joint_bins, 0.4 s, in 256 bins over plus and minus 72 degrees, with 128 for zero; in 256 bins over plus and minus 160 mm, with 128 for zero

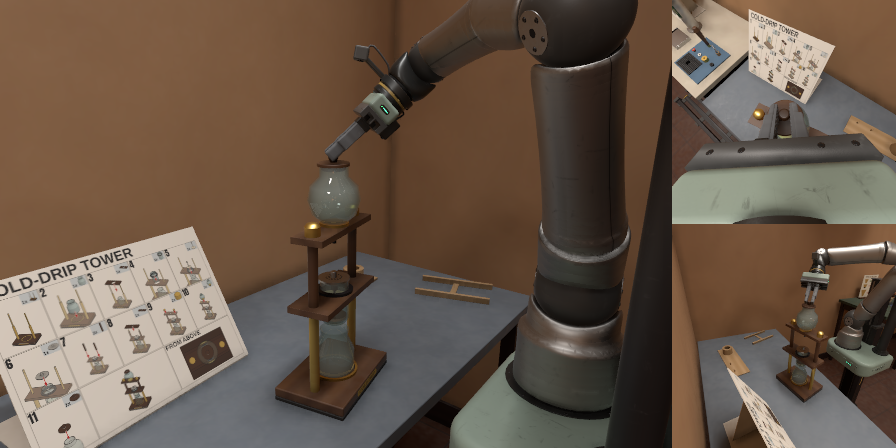R joints 81 -33 47 123 71 81 87, 434 63 448, 54 50 -68, 68 -73 0, 15. Torso joints 455. Base. Camera -99 708 550, 61 -75 -27, -77 -63 0

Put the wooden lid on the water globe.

128 128 128 128 128 128 128 91 128 128 128 128
